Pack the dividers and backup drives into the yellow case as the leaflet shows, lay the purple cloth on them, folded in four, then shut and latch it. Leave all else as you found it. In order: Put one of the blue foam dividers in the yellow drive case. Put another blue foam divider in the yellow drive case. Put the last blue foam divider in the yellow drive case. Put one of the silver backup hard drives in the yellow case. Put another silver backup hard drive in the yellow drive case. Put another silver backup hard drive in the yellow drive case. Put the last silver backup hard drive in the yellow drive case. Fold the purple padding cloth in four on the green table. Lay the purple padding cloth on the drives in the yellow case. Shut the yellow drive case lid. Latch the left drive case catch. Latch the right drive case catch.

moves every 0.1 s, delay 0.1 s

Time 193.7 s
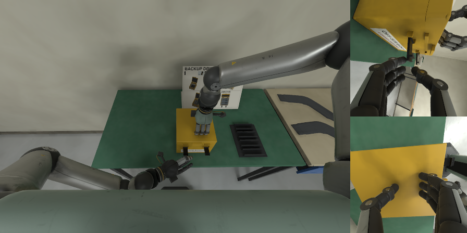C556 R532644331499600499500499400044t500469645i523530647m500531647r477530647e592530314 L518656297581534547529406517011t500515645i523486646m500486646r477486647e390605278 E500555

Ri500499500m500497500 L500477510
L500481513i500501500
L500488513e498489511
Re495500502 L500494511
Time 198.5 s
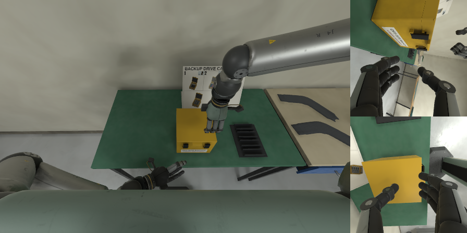C556 R540623323500600500500500400043t500469645i523530647m500530646r477530647e602517304 L508655286581534547530406517040t500529645i523472647m500472647r477472647e382602270 E500555

hold
hold
hold
hold
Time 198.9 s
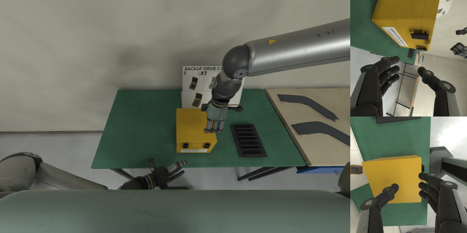C556 R540623323500600500500500400043t500469645i523530647m500530646r477530647e602517304 L508655286581534547530406517040t500529645i523472647m500472647r477472647e382602270 E500555

done
